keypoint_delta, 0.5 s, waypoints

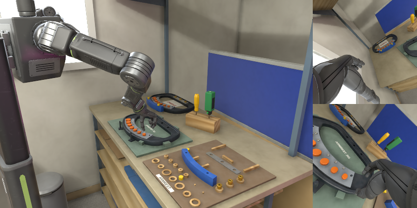R -52 507 1094, -1 100 0, 76 1 65, 39, tips 12 13 104, 20 65 105, 6 65 105, -8 34 55, -18 33 50. L -523 121 1529, 1 100 0, -74 1 -67, 81, tips 13 10 103, 18 -89 104, 3 -90 105, -11 -90 102, -24 -88 86. Base. Camera 609, -1 33 94, 100 2 0

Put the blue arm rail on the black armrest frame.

R633494335492501508513500492t500500500i500500500m500500500r500500499l500500500 L500500500 B500500500
